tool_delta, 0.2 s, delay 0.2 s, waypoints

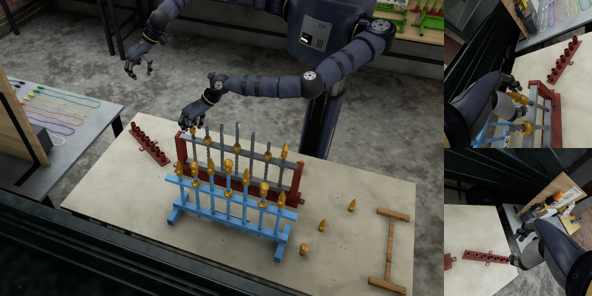R -324 828 1227, 0 100 0, -93 0 -38, 40, tips 15 19 124, 24 74 125, 6 74 125, -10 41 66, -22 40 59. L -128 984 1093, -6 100 -5, 97 7 21, 36, tips 15 -21 124, 24 -73 125, 6 -73 126, -10 -40 65, -22 -40 58. Base. Camera 1252, -1 71 70, 100 1 0

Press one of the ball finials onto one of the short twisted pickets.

R500500500500500498499t500500500i500500500m500500500r500500500l500500500 L499497471500502500504t500504500i500497500m500497500r500500501l501501502 B500500499
